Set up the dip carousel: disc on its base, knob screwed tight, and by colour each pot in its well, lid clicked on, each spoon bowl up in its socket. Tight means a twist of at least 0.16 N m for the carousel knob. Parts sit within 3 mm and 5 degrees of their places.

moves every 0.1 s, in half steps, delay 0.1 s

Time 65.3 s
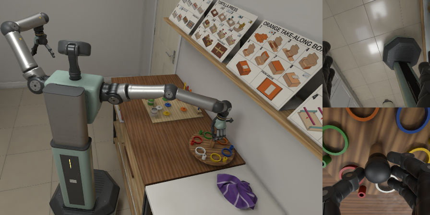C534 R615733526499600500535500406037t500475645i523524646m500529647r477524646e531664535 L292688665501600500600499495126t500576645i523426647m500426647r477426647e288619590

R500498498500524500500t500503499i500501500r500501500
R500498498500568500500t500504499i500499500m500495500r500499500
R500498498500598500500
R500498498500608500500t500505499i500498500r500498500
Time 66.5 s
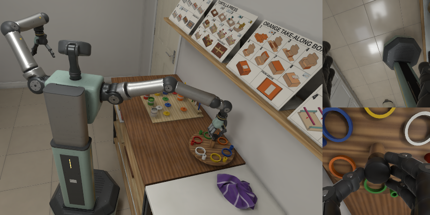C534 R616734526500600500400500493034t500476644i523520645m500527647r477520645e529654539 L292688665500600500600500495126t500576645i523426647m500426647r477426647e288619590

R495498494498606500500
R493498495498606500500
R491498495500608500500t500510497m500492498
R491498495500608500500e506512501
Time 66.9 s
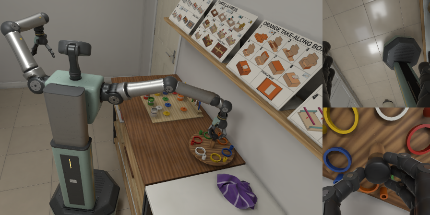C534 R616734526500600499427501568034t500476644i523519645m500527647r477519645e529655540 L292688665500600500600500495126t500576645i523426647m500426647r477426647e288619590

R491498495500608502500e509518505
R492498497500606502500
R492498499500606500500
R492498499500608500500i500499500m500489498r500499500
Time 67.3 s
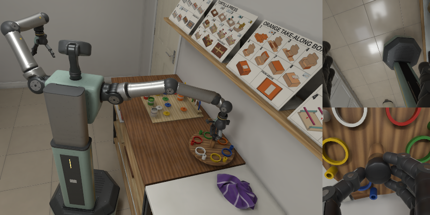C534 R615734525499600499500501600034t500476644i523519645m500528647r477519645e530658540 L292688665500600500600500495126t500576645i523426647m500426647r477426647e288619590

R492498499500608500500
R494500501500606500500
R494500501500608500500
R494498501500606500500
